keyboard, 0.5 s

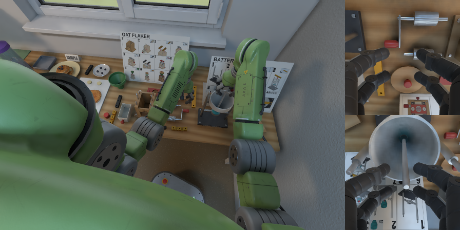R 248 562 426, 3 98 19, -99 0 13, 30, tips 19 -24 147, 18 23 147, -18 23 147, -18 -23 147. L 50 665 449, 0 100 0, -99 0 13, 35, tips 18 26 147, 18 -26 147, -18 -25 147, -18 26 146. Base. Head 27 62. Camera 1566, 0 88 47, 100 0 0

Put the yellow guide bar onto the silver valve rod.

R> d5 r59 s4 q7 z3 L> d56 f72 w47
